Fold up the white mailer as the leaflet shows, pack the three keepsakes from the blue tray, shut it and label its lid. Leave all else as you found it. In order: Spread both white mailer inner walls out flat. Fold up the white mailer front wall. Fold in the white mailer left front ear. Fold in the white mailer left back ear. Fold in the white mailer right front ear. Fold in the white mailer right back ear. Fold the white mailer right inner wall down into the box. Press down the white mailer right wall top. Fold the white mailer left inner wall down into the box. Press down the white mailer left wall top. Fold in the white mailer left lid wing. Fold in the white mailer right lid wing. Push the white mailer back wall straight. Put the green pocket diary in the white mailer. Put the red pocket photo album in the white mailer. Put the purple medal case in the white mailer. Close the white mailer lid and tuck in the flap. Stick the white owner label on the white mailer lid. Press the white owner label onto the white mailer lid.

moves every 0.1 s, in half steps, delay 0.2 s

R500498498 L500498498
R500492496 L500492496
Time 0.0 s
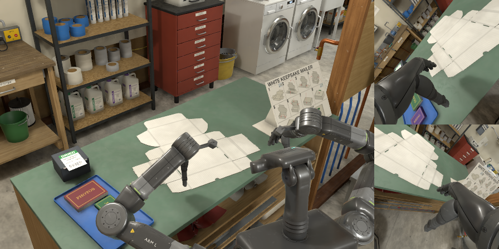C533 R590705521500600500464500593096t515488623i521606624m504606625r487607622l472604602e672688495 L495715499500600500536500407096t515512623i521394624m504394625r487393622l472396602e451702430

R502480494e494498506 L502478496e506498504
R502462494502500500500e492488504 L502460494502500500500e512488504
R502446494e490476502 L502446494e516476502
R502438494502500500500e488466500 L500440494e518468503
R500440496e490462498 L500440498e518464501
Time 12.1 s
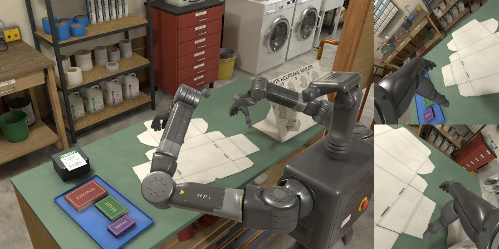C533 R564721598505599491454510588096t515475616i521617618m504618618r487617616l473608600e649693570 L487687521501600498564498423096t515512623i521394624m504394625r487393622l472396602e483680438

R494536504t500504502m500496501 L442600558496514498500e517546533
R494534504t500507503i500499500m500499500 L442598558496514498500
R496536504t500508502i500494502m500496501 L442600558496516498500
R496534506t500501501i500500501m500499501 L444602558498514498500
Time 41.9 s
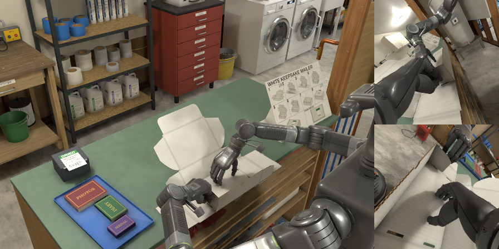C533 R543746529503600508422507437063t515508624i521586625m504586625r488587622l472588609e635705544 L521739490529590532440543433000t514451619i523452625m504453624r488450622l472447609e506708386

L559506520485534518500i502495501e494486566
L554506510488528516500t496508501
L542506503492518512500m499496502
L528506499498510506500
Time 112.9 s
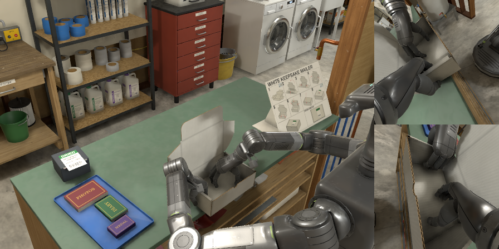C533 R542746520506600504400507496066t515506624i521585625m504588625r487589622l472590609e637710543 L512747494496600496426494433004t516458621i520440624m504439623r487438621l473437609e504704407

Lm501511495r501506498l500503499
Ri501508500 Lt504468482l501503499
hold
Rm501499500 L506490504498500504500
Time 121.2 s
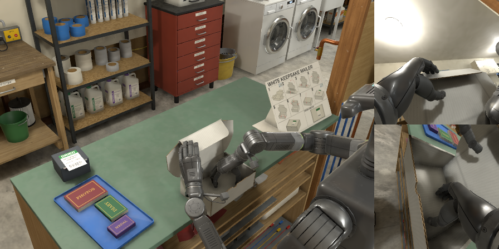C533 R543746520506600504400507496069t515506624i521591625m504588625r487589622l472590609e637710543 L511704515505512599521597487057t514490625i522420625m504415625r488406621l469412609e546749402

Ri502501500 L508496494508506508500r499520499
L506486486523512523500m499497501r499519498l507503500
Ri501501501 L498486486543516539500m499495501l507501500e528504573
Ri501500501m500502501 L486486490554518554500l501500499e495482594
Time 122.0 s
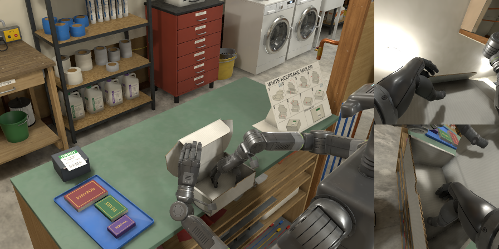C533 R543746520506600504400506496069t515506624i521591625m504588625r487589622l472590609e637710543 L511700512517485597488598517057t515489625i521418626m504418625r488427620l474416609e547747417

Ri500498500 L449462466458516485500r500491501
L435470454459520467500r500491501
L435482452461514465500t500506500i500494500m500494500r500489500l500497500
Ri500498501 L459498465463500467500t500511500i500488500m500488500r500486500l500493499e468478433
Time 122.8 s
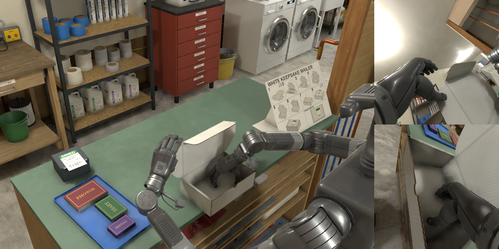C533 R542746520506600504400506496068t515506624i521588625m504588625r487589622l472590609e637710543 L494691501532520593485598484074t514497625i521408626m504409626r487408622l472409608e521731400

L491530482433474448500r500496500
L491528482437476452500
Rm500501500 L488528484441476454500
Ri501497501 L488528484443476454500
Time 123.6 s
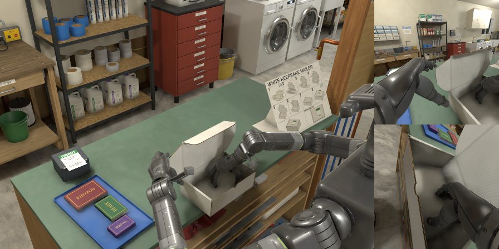C533 R542746520506600504400506496068t515506624i521589625m504589625r487589622l472590609e637710543 L490705492536569563552540425096t516512623i521395624m504394626r487393622l472396602e505692369

L504544504491492452500
L510532508509498470500
Ri500497500 L508514506510500486500
L504502504
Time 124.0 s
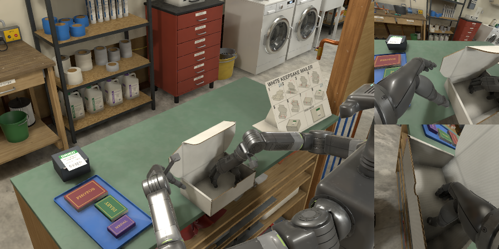C533 R542746520506600504400506496068t515506624i521588626m504588625r487589622l472590609e637710543 L489714490554567550568501426096t516512623i521395624m504394626r487393622l472396602e504691373

hold
hold
hold
hold
L504498502
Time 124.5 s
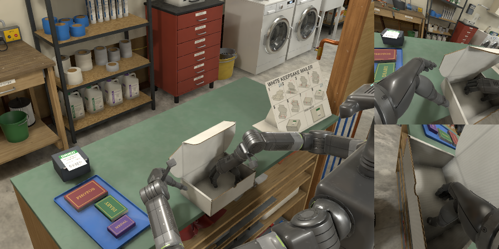C533 R542746520506600504400506496068t515506624i521588625m504588625r487589622l472590609e637710543 L490715491558562553568500427096t516512623i521395624m504394626r487393622l472396602e504693373

hold
hold
Rm499499500
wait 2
Ri501496501 L522498509
Rm500500501 L544498513502500498500
L564498494506502492500
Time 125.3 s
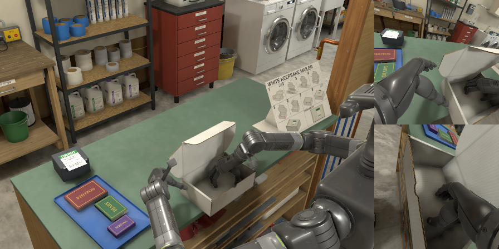C533 R542746520506600504400506496067t515506624i521588625m504588625r487589622l472590609e637710543 L491715491558562553568500426096t516512623i521395624m504394626r487393622l472396602e504693373

L571500466510500488500e518482442
L573502462512500488500
Ri501497501m500501500 L573500480510500490500
L568498506506502492500
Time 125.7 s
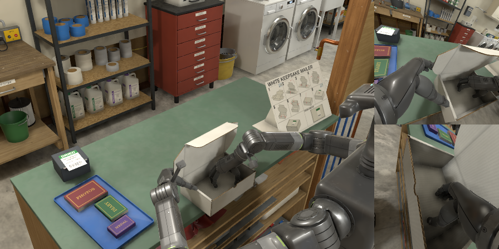C533 R542746520506600504400506496067t515506624i521588625m504588625r487589622l472590609e637710543 L499715491560559555567500426096t516512623i521395624m504394626r487393622l472396602e506692368

Rm501501500 L563494524
L553494540i502502501
L545494549i502503501
L532494559i503503501
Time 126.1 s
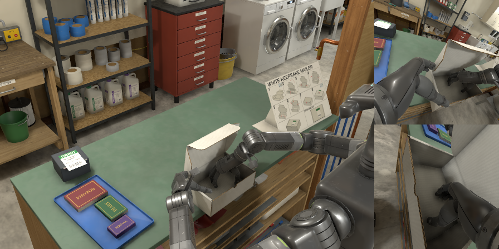C533 R542746520506600504400506496067t515506624i521588626m504588625r487589622l472590609e637710543 L513715488563552558568500427096t516512623i520392623m504394626r487393622l472396602e507690364

L520496565
L506498566i502502501
Ri500497500 L496502564
L488504558i501500500
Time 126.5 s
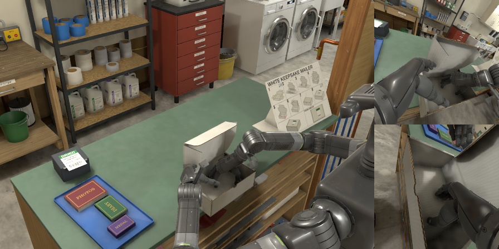C533 R542746520506600504400506496068t515506624i521588626m505588625r487589622l472590609e637710543 L519714497563551558568500426096t515512623i521395624m504394626r487393622l472396602e504694373

Rm499500500 L485504548
L487504532i500498499m500499499
L491502518i499498499m500498499e496496516
L496502510
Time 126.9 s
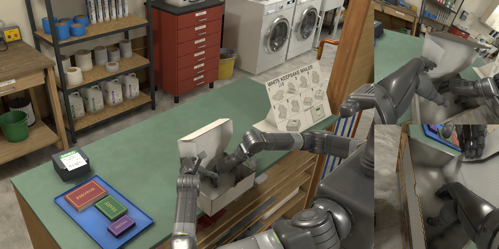C533 R542746520506600504400506496067t515506624i521588625m504588625r487589622l472590609e637710543 L518715508563551558567500426096t515512623i522396625m504395626r487393622l472396602e503698384

Lm500496499
L500500506r500499499
L500500506m499495499
hold
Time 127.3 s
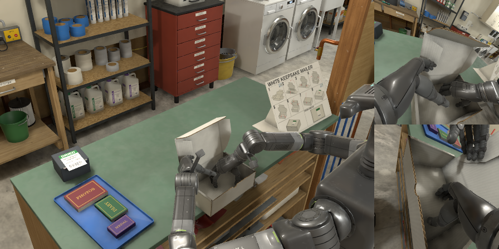C533 R542746520506600504400506496068t515506624i521588625m504588625r487589622l472590609e637710543 L517715510563552558568500426096t515512623i522394624m504396626r487394622l472396602e502698386

L500500504
Ri501496501 L502500500m500495499
L506498494
L513496478
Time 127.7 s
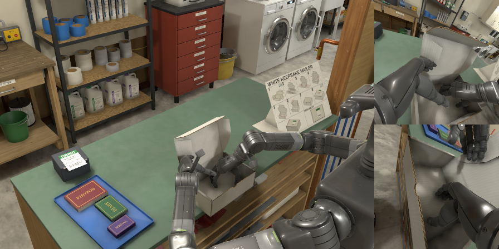C533 R542746520506600504400506496068t515506624i521588625m504588625r487589622l472590609e637710543 L517715510563552558568500426096t515512623i521394624m504395625r487394621l472396602e502698386

Ri501496500 L519494459
Ri501496500m501500500 L516496438
L508498426
L492500426m500501500
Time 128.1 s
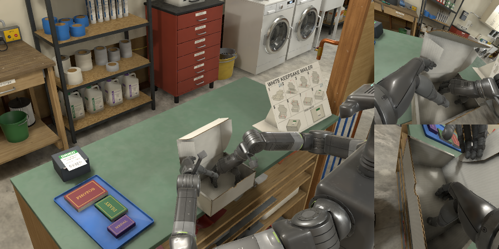C533 R542746520506600504400506496067t515506624i521588626m504588625r487589622l472590609e637710543 L518715507563552558567500426096t515512623i521394624m504393625r487393621l472396602e503697382

Rm500501500 L480502433m500503501
L466500447
L457500459
L467498477
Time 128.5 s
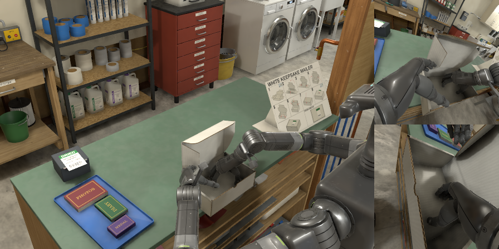C533 R542746520506600504400506496067t515506624i521588625m504588625r487589622l472590609e637710543 L518715492563552558568500426096t515512623i521394624m504392625r487393621l472396602e506692368

Ri500496501
hold
hold
hold
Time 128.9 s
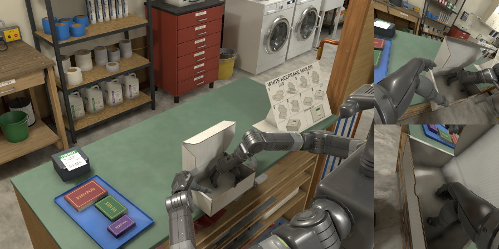C533 R542746520506600504400506496067t515506624i521588625m504588625r487589622l472590609e637710543 L511715486563551558567500426096t515512623i521394624m504393625r487393621l472396602e507690363

R508504502
R510486500t500497500i501498501m500502500r500502500l500502499 L504500498t500498501m500503500r500504500l500502501
R514462496t500492500i501504501m500508500r500508500l500507497 L517500482t500492502i500505502m500509500r500510500l501506503
R518434491t501487500i500513500m500513500r500511500l500511495 L535498463500500504500t500489502i500509502m500512500r500513500l501508504
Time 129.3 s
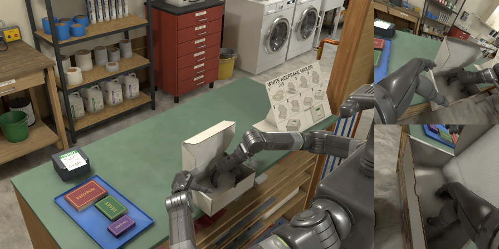C533 R543746520508600504400508496068t515506624i521589626m504589625r487589622l472590609e637710543 L512715487563551558567500426096t515512623i521394624m504393625r487393621l472396602e507690363

R527398483t501485499i499517498m500515500r500513500l499512494e495452518 L562496448498506516500t500487501m500512500r500513500l500505503
R539378479502502506500e507446524 L579494450493516530500i500510500m500510500r500506500l500502501
R556382502501510534500r500507500l500503499 L576492488486528552500i500509500m500505500r500505500l500503502
R575412532498522560500 L561492534482536568500i500503499m500503500l500505502
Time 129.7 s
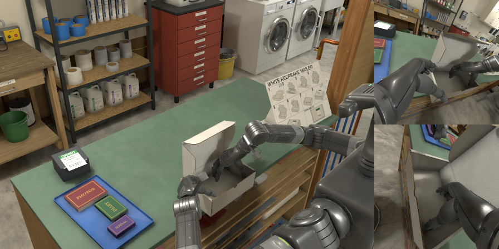C533 R546732518510599504401510496096t515490624i521603625m504604625r487602622l472602603e636705545 L519715480561556556566503425080t515500625i521403626m504407625r487408621l472403606e510686357

R594444575478540555500i500501500 L550492567480540577500t499499498i500503500l500504502
R599470603455554533500l500501500 L546492575482540579500t500496500i500505500m500504500l500503501e454530629
R586484623438568512500 L540498573482540579500t500501500i500502500m500501500e460514639
R564490626436574502500 L530504571484540580500t500497500i500501500m500501500e470500639
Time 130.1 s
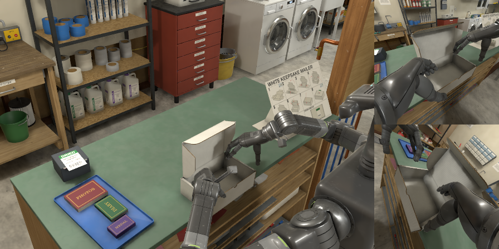C533 R557717522482598502402482509096t515488623i521606624m504606625r487607622l472604602e657703550 L528715483545580539546517413071t515496625i521410625m504411625r487411621l472408608e506688365

R536494631438574500500 L508524570484544576500t500500499i500499500m500499500
R512496628444566502500 L488546572482546568500
R483500602460542505500 L478582563473538541500m500499500
R466500565478520507500 L484604552464524515500
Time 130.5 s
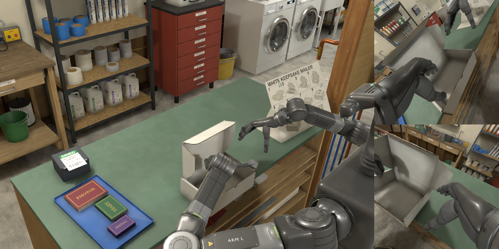C533 R570715549468590471423493563096t515488623i521605625m504606625r487607622l472603603e677703549 L532718498501598520504520402066t515493624i521412626m504413625r487412621l473412610e500690391

R469500529492504506500 L491614536460512497500
L497604526464504491500
R500496498502500502500 L502578512476500491500
L504550504
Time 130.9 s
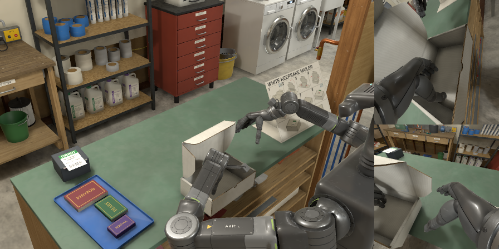C533 R565715561460584462432501573096t515488623i521605625m504606625r487607622l472603603e674704549 L529737507492600497487496401067t515494624i521412626m504412625r487412621l473412610e501693409

L502532496
L500524496
R498500498 L498524494i500498500
L498524494
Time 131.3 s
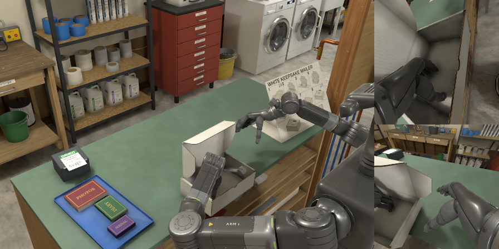C533 R565714560460584463432500574096t515488623i521605625m504606625r487607622l472603603e674704549 L529746508495599491487490401066t515494624i521413625m504412625r487412621l473412610e503697415

Li500497500
L498522494m500499500
L498522494492500502500i500496500
Li500495500m500498500
Li500495501
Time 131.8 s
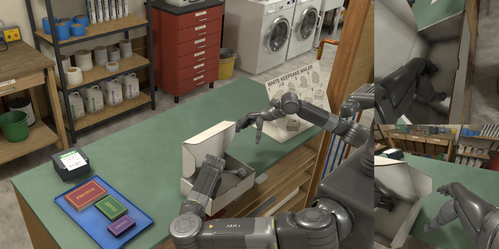C533 R565714560460584463432500574096t515488623i521605625m504606625r487607622l472603603e674704548 L530746509495600493487493401065t515494624i521414625m504413625r487412621l473412610e503698414

R496498502 Li500494501
Lm500498501
R496500502 Li501493500
Lm500501500
Li501492500
R498500500
R492500494494500508500 Li501491500
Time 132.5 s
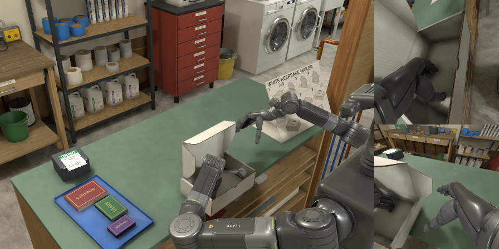C533 R565714560460584463432500574096t515488623i521605625m504606625r487607622l472603603e673704549 L530746509495600494487493401066t515494624i521414625m504411625r487412621l473412609e503698414

R482504483479500521500
R477508473469500531500 Li501490500
R477508467467500535500
R491506466473500529500 Li500490500
R511504466481500519500
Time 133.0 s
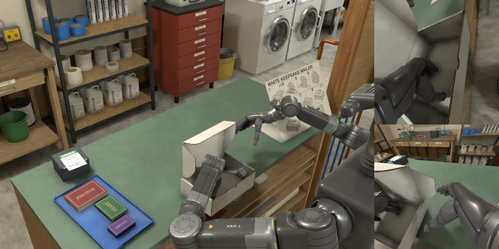C533 R562715557451574455432500574096t515488623i521605625m504606625r487607622l472603603e675708547 L529746508495600494487493401066t515494624i521414625m504412625r487412621l473412609e503698414

R527502465490500512500e548504487 Li500489499
R531502455490500510500 Le502500508
R526502445490500510500 Li501488499
R514502438490500510500i501501500
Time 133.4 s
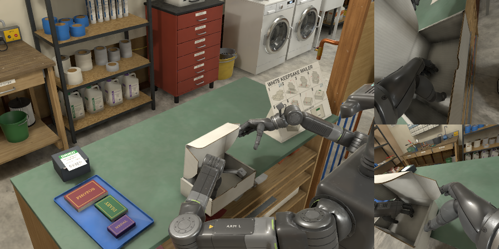C533 R562715551441560446432500574096t515488623i521605624m504606625r487607622l472603603e681713543 L529746508496600494487493401066t515494624i521414626m504412625r487412621l473412609e503698414

R498500438494498508500
R480498439 Li501488499
R464494447498498502500i502496502 Li501487499
R453494457i502495502
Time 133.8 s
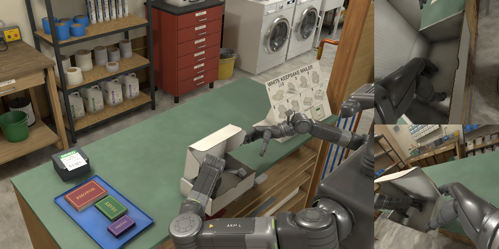C533 R566715539437552443433500574096t515488623i520610623m504607625r487607622l472603603e688714540 L529746508495600493487493401066t515494624i521414625m504412625r487412621l473411609e503697414

R445496468i502495502
R437498480i503496502 Li501487499
R432500492
R432502506 Li501486499
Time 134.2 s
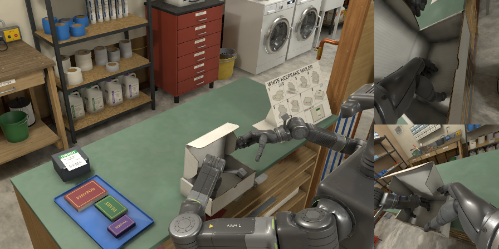C533 R559714531437551442433500574096t515488623i520606624m504607625r487607622l472603603e680719539 L529746508495600493487493401067t515494624i521413625m504412625r487412621l473411609e503697414

R440504516
R449506523i500502499
R463506521
R476504515i499502499
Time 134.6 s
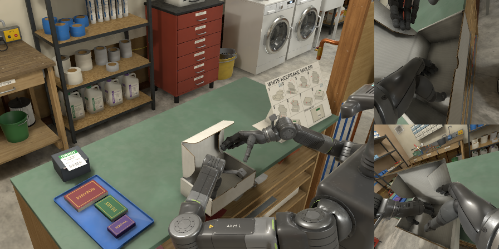C533 R547714530437551442432500573096t515488623i523603625m504606625r487607622l472603603e667722540 L529746508495600494487493401067t515494624i521412626m504412625r487412621l473411609e503697413

R488502510m500502500
R494502506i499501500
R496502506 Li501489498
R496502506m501503499
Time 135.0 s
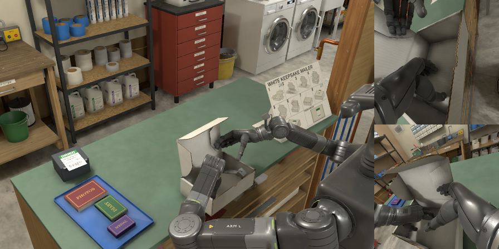C533 R542715533437551442432500574096t516488623i522605624m504605626r487607622l472603603e662722540 L529746508495600494487493401068t515494624i521410626m504412625r487412621l473411609e503697413

Li502490498
Rm501504499 Li502491499
R500502502m500504499 Li502492499
R502500498m500504499
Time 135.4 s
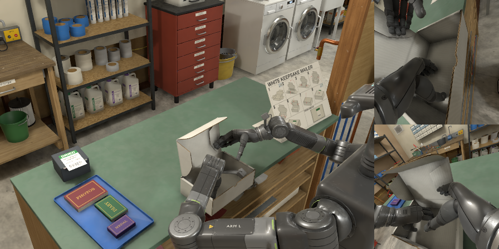C533 R542715533437551442432500574096t516488623i521606624m504605626r487607622l472604603e662722540 L529746508495600494487493401068t515494624i521409625m504412625r487412621l473411609e503697413

R514498492m500504499 Li502493500
R531496483
R551496479 Li502493500
R568498484 Li501494500m500499500
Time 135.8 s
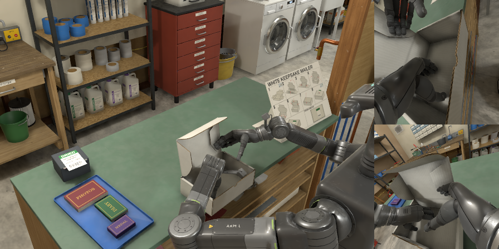C533 R543715533437551442432500574096t516488623i521606624m504606625r487607622l472604603e663722540 L529746508495600494487493401068t515494624i521410625m504412625r487412621l473411609e503697413

R574500498m500499500
R572502512i500501500m500498501
R561502530m500498501 Li501494500
R553502542 Li502495500
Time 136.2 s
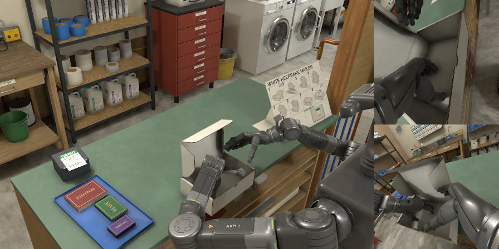C533 R553714529437552442432500574096t516488623i521605625m504609625r487607622l472604603e675721539 L529746508495600494487493401068t515494624i521410625m504412625r487412621l473411609e503697413

R537500539m500499500
R517500525
hold
hold
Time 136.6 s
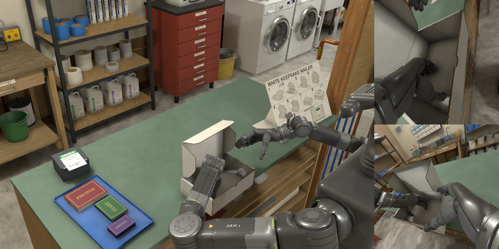C533 R565715535437551442432500574096t515488623i521604625m504607625r487607622l472604603e687716539 L529746508495600494487493401068t515494624i521411625m504412625r487412621l473411609e503697414

Li501496500
Li501496501
hold
R498502502
hold
Li502496500
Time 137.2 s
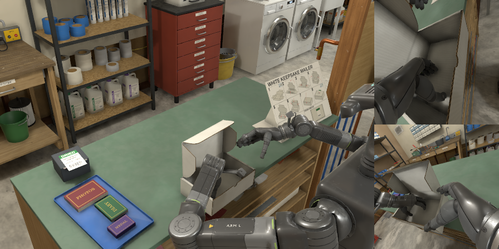C533 R566715536437551442432500573096t515488623i521604625m504606625r487607622l472604603e687716539 L529746508495600494487493401068t515494624i521411626m504412625r487412621l473411609e503697414

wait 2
R500510508 L500506498496492502500
R500522512 L502492504504482504500
R499538520 L502486516518464509500i501496499
R497548520e504506494 L503482528532448511500i500500499
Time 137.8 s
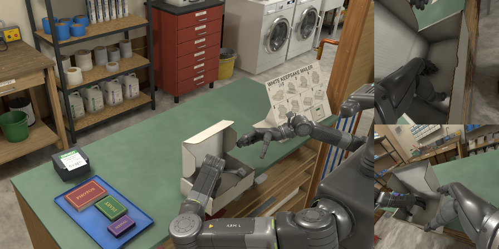C533 R566715537437551442432500573096t515488623i521604625m504606625r487607622l472604603e687716539 L529746508495600494488493401068t515494624i521411626m504412625r487412621l473411609e503697413

R493554518 L505484532542436513500i499503499
R488554514502498500500 L507486534546434513500i499503500
R484554510 L507488536546434513500i499502500
R480552509500498500500 L507488536546436511500e545566547
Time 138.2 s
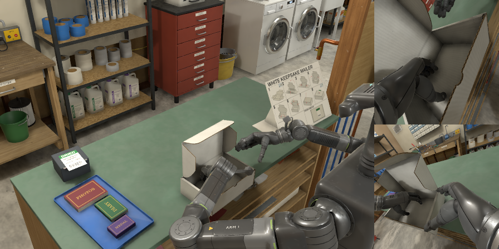C533 R565724541437551442432500573096t515488623i521604625m504606625r487607622l472604603e688717538 L529744514489599509518511402068t515494624i522410625m504412625r487412621l473411609e505702414

R482548505500498500500 L507490530542442511500e549558551
R482540505500498500500 L503492526536452511500e545546547
R476522503 L485494518520472507500
R462508505 L464496513
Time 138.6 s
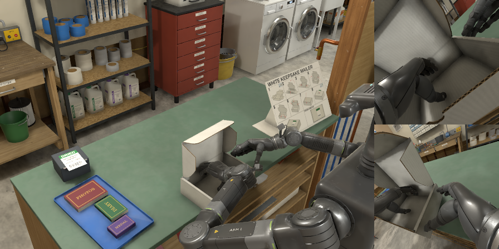C533 R562734543438551441431500572096t515488623i521604625m504606625r487607622l472604603e685721537 L530742521474592529553539425068t515494624i521411625m504412625r487412621l473411609e513714422

R438498506 L436498514
R420498510500502500500 L415498518
R410498511500504500500 L407500519502502500500e478474483
R410498513 L405498521
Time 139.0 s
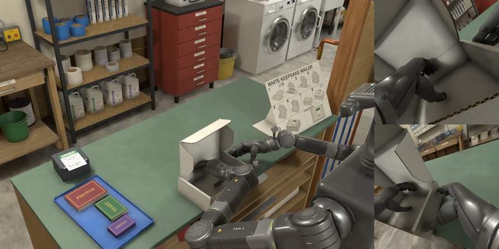C533 R557737544438551440430500572096t515488623i521604625m504606625r487607622l472604603e677724537 L526741525468588534561547436067t515494624i521411625m504412625r487412621l473411609e515716424

R412496513 L407496519502504500500
R414498511502502500500 L411496519
R430498510 L428496516
R452496509 L450494509500502500500
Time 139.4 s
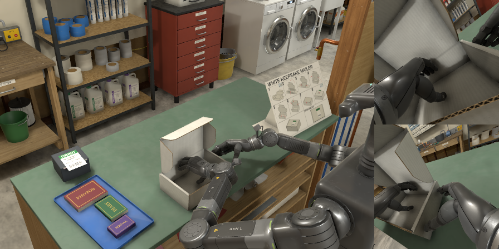C533 R538737547438551441431500573096t515488623i521604625m504606625r487607622l472604603e660726537 L506741530468588534560547435067t515494624i521411625m504412625r487412621l473411609e511712421

R497490522 L482478489498504500500
R539482535504498500500 L507456470496508498500e479470473
R585470546522482503500 L516422446490516494500e463446453
R613464543542464503500 L512402430484522488500e458426437
